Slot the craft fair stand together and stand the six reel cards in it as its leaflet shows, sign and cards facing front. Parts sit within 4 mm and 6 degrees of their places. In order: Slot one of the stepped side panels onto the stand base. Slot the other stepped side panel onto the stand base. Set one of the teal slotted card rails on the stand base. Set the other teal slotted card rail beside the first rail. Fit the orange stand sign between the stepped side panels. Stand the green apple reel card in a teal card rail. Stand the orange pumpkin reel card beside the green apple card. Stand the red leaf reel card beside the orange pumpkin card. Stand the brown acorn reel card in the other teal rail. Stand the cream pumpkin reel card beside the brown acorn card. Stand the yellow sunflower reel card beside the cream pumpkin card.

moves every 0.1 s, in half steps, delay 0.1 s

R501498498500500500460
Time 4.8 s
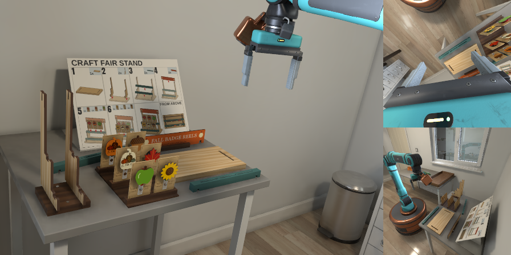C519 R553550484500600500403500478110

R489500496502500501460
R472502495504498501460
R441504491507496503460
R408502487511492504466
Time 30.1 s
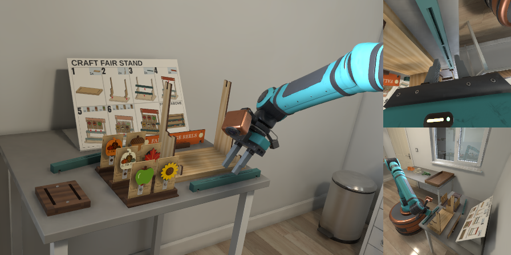C519 R542619504453582468557500418036

hold
R501498498
hold
R501498498
R499500497
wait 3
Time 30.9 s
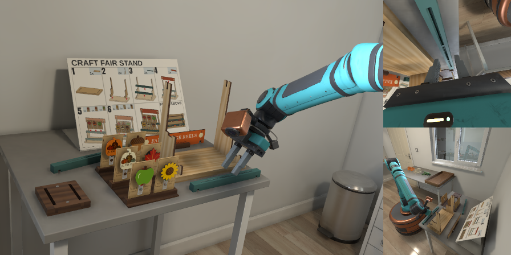C519 R542619503453582468557500418036

R501512498
R501528498
R501540498
R503540499
R503528499
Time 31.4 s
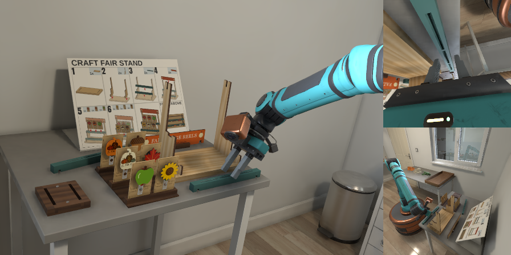C519 R542623503453582467557500418036

hold
R501504498
hold
hold
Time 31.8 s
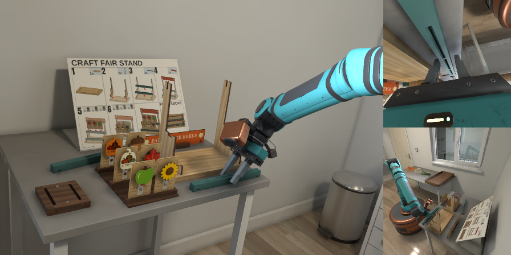C519 R542627503453582467557500418036

R501498498498500499464
hold
hold
hold
R500488500
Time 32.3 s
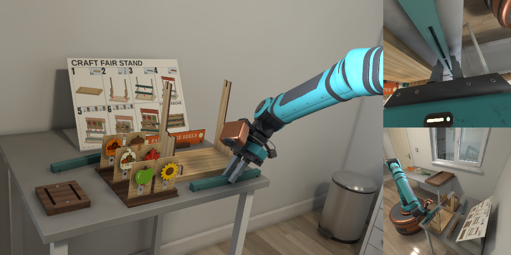C519 R542627503453582467557499418020

R500472500
R491448507
R477426521
R458416541502500501500
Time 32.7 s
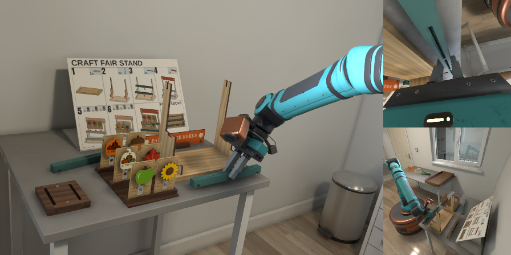C519 R541622504453582467557499418020

R442420563
R437442572
R439472566
R452500550
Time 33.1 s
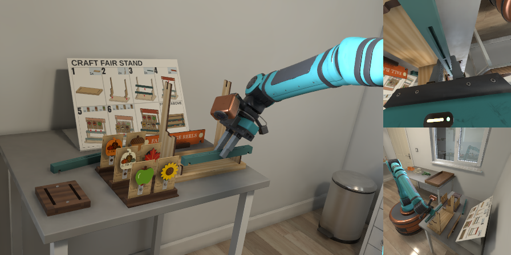C519 R531611515453582467557499418020

R471518529
R488522514
hold
hold
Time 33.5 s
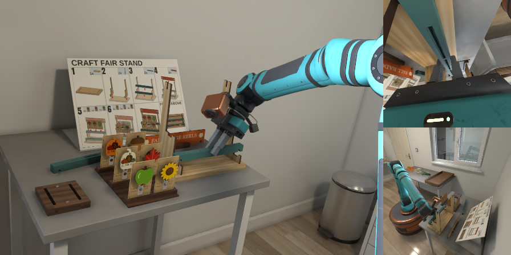C519 R527614519453582467557500418020

hold
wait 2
R501500498
R500504500
R500508500
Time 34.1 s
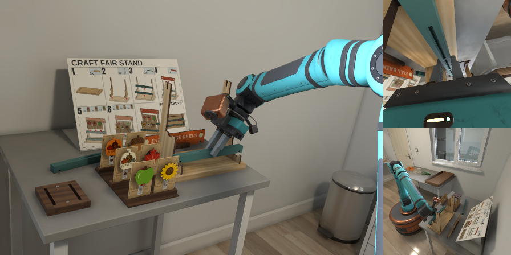C519 R527614519453582467557500418020

R500510500
R501510498
R503512499
R503512499
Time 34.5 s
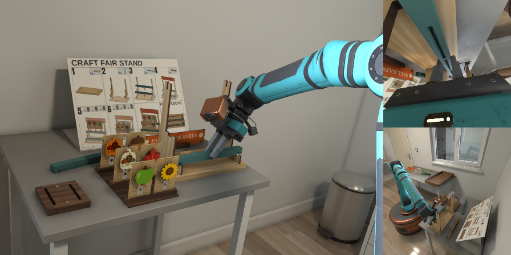C519 R527616519453582467557500418020

R503512499
R500512500
R500512500
hold
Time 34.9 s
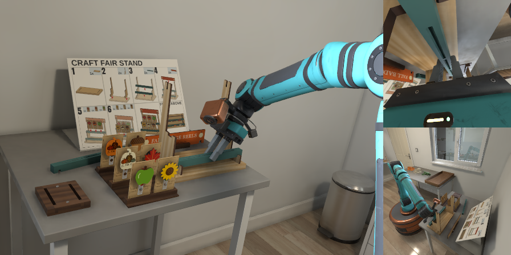C519 R528618519453582468557500418020

hold
hold
R498506499501502503500
hold
R498508499499502502500
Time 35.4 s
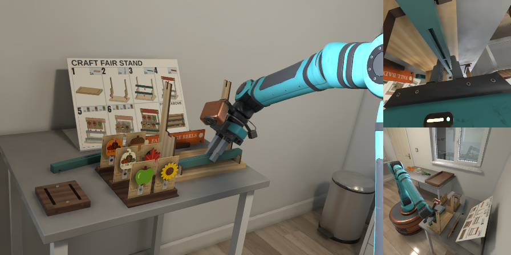C519 R527619519453582467557500418020

R497512501
hold
R499506502502500501500
hold
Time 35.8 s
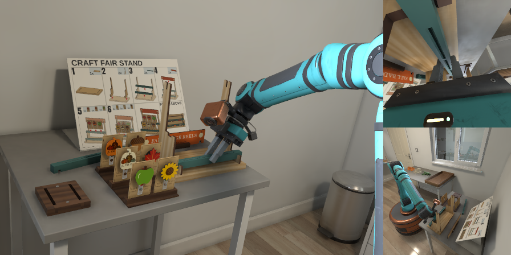C519 R527619519452581467556500417020

hold
hold
R501498498500500500500
hold
hold
hold
R501496498
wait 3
R501496498500500500517
hold
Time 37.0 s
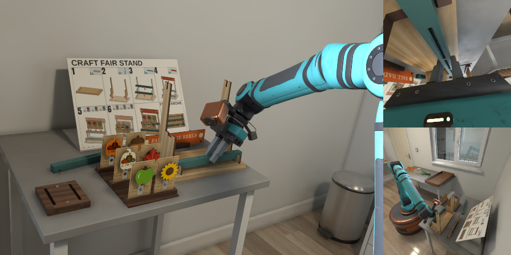C519 R527619519452581467556500417020

hold
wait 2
R500490500502500501500
R500478500
R495452496
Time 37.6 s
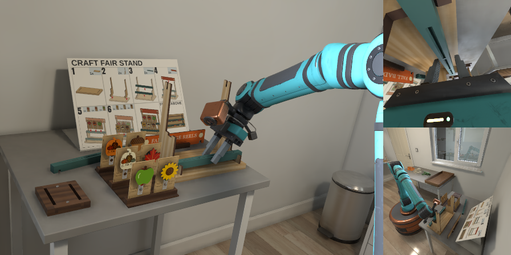C519 R527619519452581467556500417037

R490426487
R477404471
R462392455503498499500
R448386442503498497500
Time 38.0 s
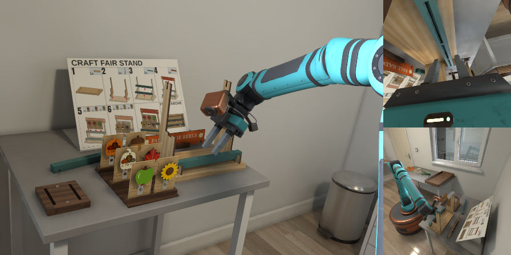C519 R526610518452581467556500417037

R436386440504496495500
R427384445504496495500
R422386452504494495500
R414388461504494495500
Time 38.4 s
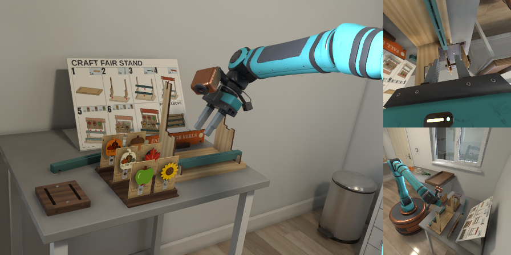C519 R516592509454583468558501418037

R407392474504494495500
R398400487504494495500
R389412498507494494500
R380428510507492494500
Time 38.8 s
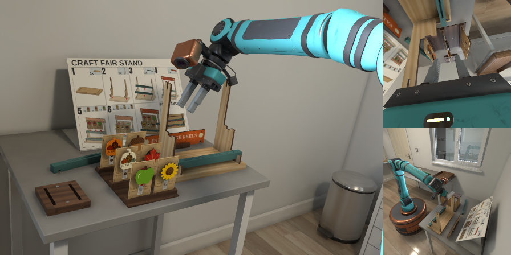C519 R502575504458585469560501420037

R371450520507492494500
R367476526505492493500
R364504527505494493500
R369532527507494494500
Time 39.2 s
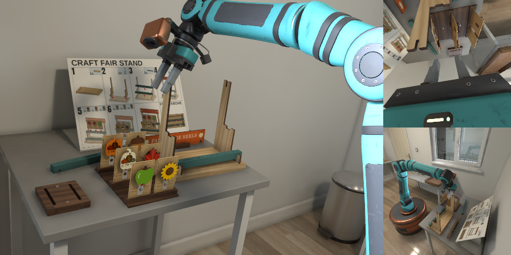C519 R482566507463588470564501423037

R374558523507494494500
R386578517506494496500
R396594512506494496500
R408606508506494496500
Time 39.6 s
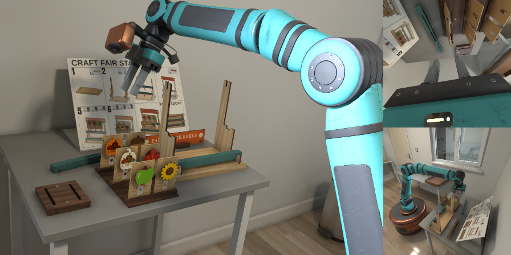C519 R461574511468591472566500425037

R421616505507492494500
R433624501505494493500
R444630499505494493500
R458632498504496495500
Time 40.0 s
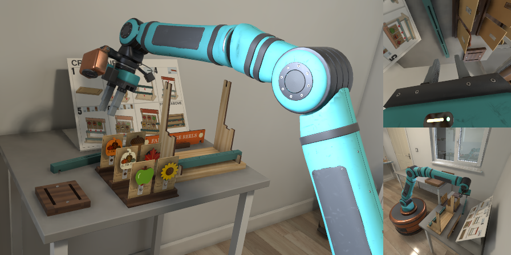C519 R447592512472592474569500428037

R473628498506496496500
R484610496503496497500
R493586497
R498556499
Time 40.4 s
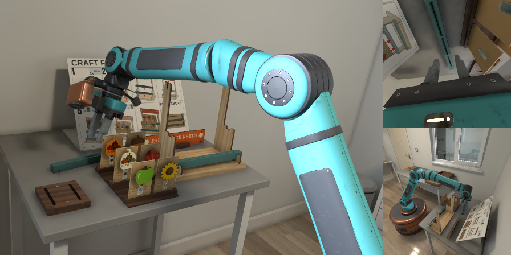C519 R441613512476594475571500430037

hold
R503510499
hold
hold
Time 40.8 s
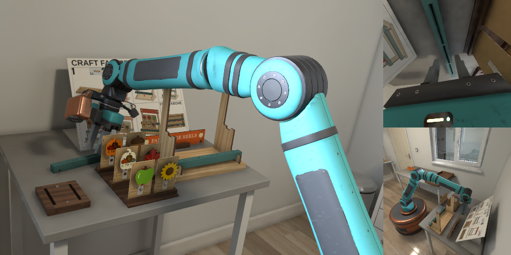C519 R441620512476594475571500430037

hold
hold
hold
R503496499
hold
R503494499
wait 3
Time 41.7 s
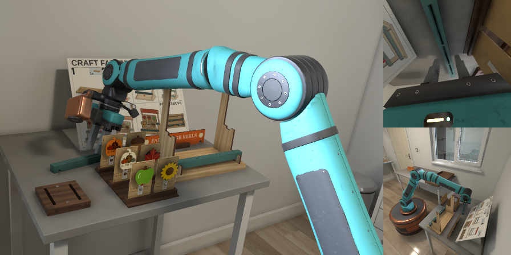C519 R441620512476594475571500430037

R503500499
R503512499
R503526499502500501500
R501536498
R501538498
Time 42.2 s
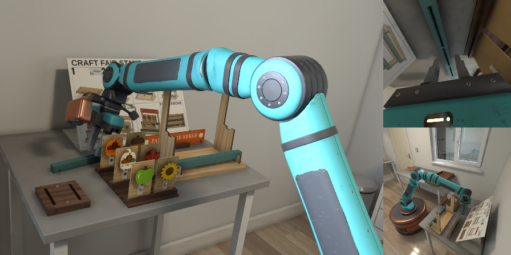C519 R441624512476594476571500430037

R501526498
hold
R503502499500498500500
hold
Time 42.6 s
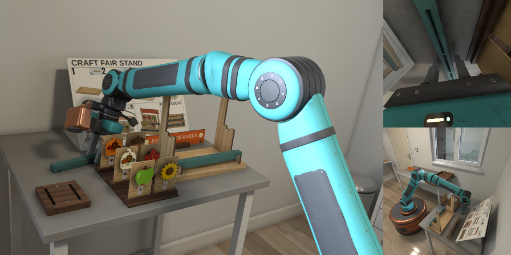C519 R441627512476594476572500430037

hold
hold
R503498499500500500464
hold
hold
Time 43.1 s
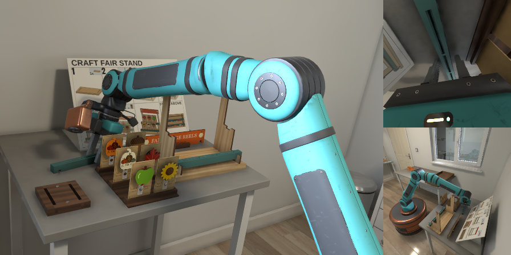C519 R441627512476594476572500431035

hold
R501492498
R501476498
R501454496
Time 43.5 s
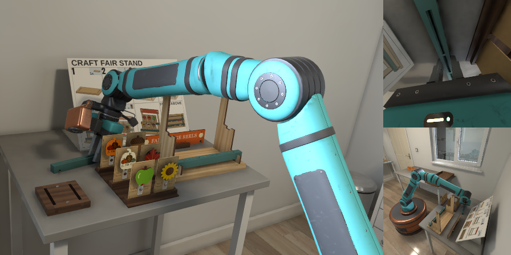C519 R441627512476594476572500431020

R506418491502502501500
R509390482502504501500
R517370468500506500500
R528366453500506500500
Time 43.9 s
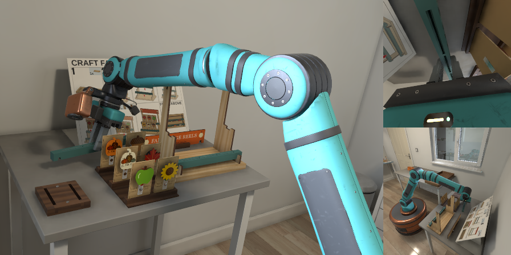C519 R442615510476594477571501430020

R544370440500506500500
R562378432500506500500
R581394431500506500500
R600408434498508499500
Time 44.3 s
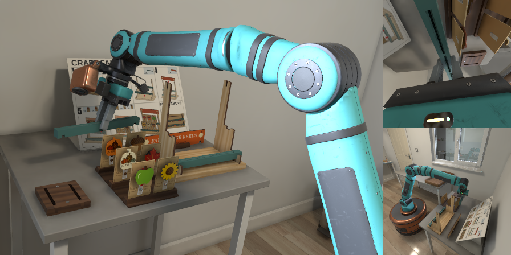C519 R449595501475594478569501427020

R617426444498508499500
R630440455500508500500
R642456475500508500500
R646468492500508500500
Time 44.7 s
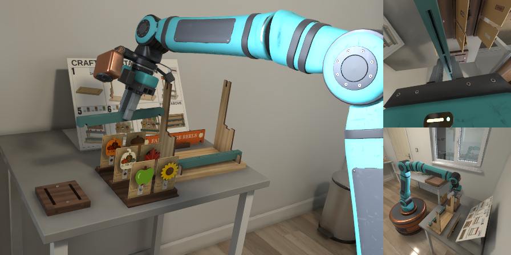C519 R467584493474594478565501424020

R647482514
R646492533501508498500
R641504552501508498500
R633512571501508498500
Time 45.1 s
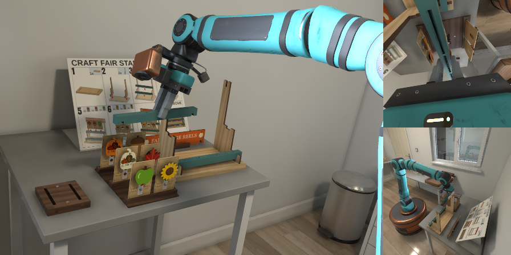C519 R492581497473594480562501421020

R620520587499506497500
R611526600499506497500
R595532611501506498500
R584538618501506498500
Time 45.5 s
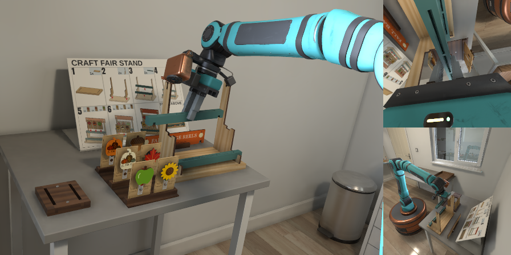C519 R508585509473594480559500419020

R567544613
R548550601500504500500
R530550570
R516544541
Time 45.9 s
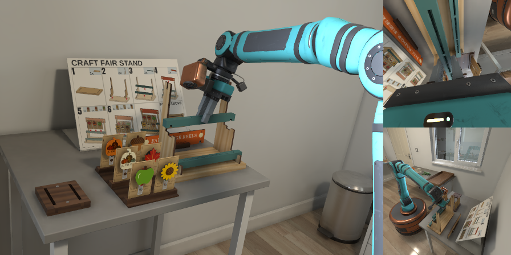C519 R518592526472594480557499418020

R508530518
hold
hold
hold
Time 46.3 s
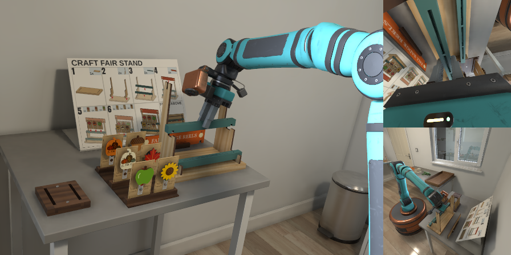C519 R520597530472594481557500418020

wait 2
R501500498
R501504498
R500508500
R500510500
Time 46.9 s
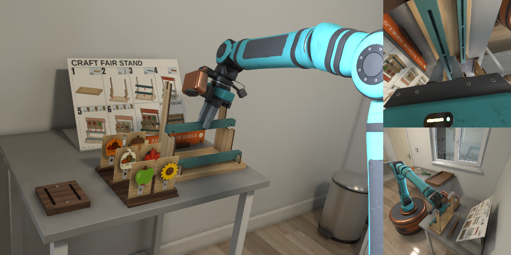C519 R520598530472594481557500418020

R501512498
R503512499
R503512499
R503512499
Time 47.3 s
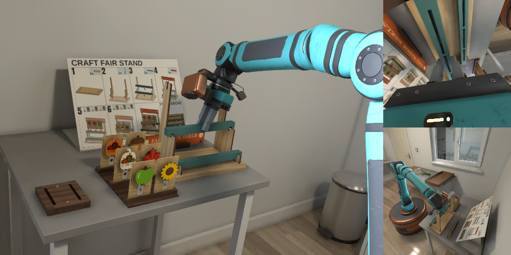C519 R519600530472594481557500418020

R501512498
R500512500
R500512500
R500506500
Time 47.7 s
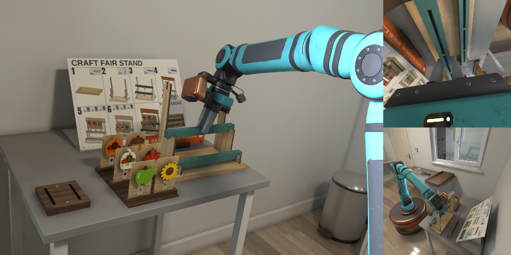C519 R520602530472594480557500418020

hold
hold
R501498498
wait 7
R503496499500500500514
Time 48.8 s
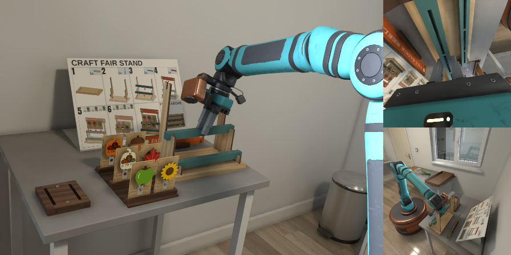C519 R520602530472594480557500418020

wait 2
R501498498
hold
R501488498
R502474501
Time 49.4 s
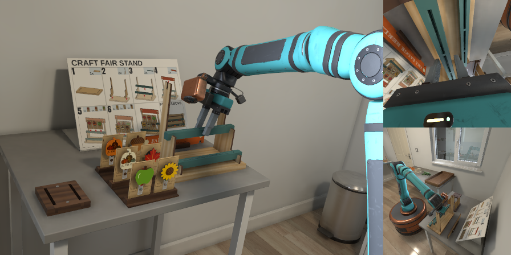C519 R520602530472594480557500418034

R499446504
R498418506503500499500
R493406517503500497500
R488408534504500495500
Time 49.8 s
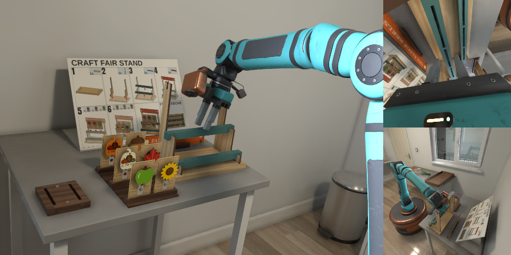C519 R519596531472594481557500418034

R482430562505500493500
R476454587505500493500
R470486607506500491500
R466516616506500491500
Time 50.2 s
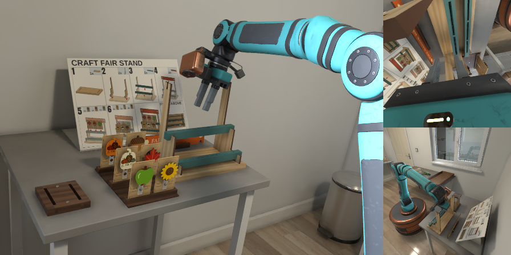C519 R517584539475595483557500418034

R461548609506500490500
R456574592508500490500
R451594562508500490500
R449608531507500492500
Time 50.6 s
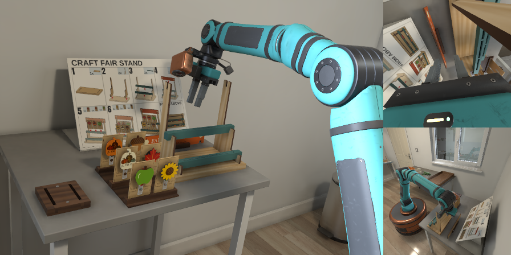C519 R510589557480597486557499418034

R450608501507500494500
R455600482507500494500
R468588477
R481578482
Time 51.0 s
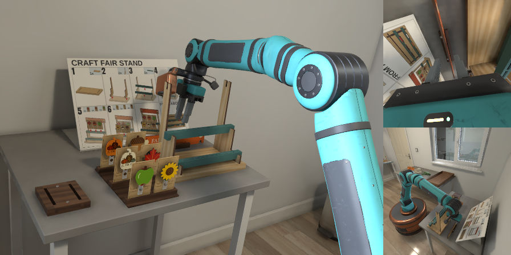C519 R502607560485598489557500418034

R493566491
R498556495
R501540496
hold
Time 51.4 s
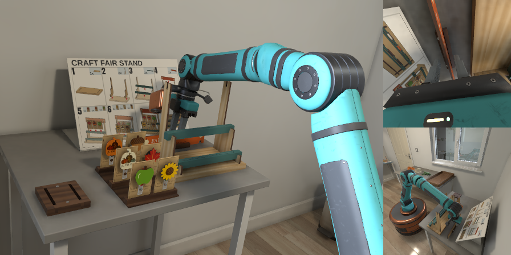C519 R500620557486599490557500418034

hold
hold
hold
R501498498500500500467
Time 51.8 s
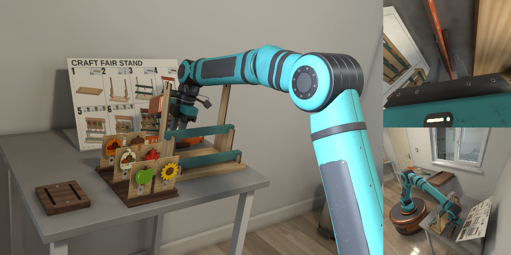C519 R500622557486598490557500418034

hold
hold
hold
R503496499
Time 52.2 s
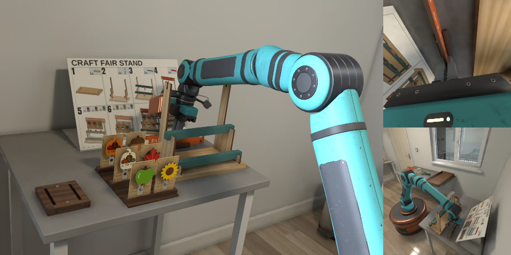C519 R500622557486599490557500418004

R503484499
R503466499
R500434504
R499404514
R496378520
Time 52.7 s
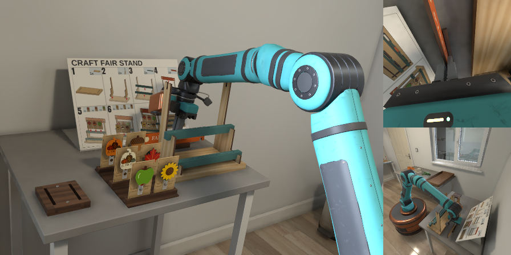C519 R500618557486599490557500418004

R496362520
R499354513
R502350501
R508350486
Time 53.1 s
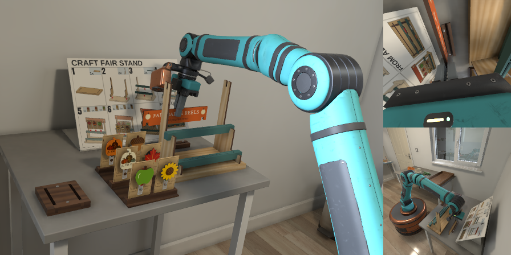C519 R499595561486599490557500418004

R513352473
R522356457
R529362445
R541374430
